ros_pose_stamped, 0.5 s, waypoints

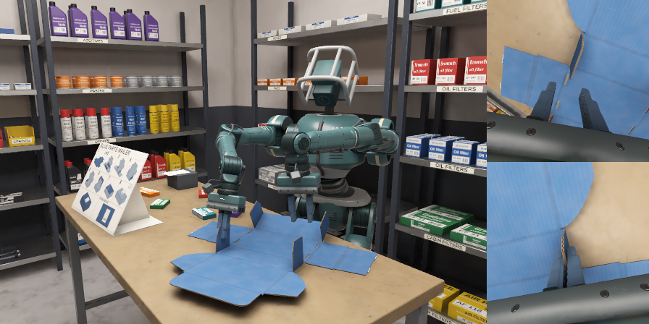R 668 -124 855, 31 1 -95, 0 -100 -2, 2. L 624 113 934, -1 10 -99, 8 -99 -10, 36. Base. Camera 1593 477 1303, -85 -48 -20, -49 87 -1
right_pose: {position: {x: 0.6675, y: -0.1240, z: 0.8552}, orientation: {x: -0.988, y: 0.004, z: -0.156, w: 0.007}}
right_gripper: {position: 0.0023}
left_pose: {position: {x: 0.6242, y: 0.1128, z: 0.9340}, orientation: {x: -0.998, y: -0.042, z: 0.001, w: 0.050}}
left_gripper: {position: 0.0363}
base: {forward: 0.0000, left: 0.0000, turn_left: 0.000}

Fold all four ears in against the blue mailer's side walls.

right_pose: {position: {x: 0.6489, y: -0.1225, z: 0.8657}, orientation: {x: -0.950, y: 0.003, z: -0.313, w: -0.005}}
right_gripper: {position: 0.0003}
base: {forward: -0.0002, left: 0.0001, turn_left: 0.000}
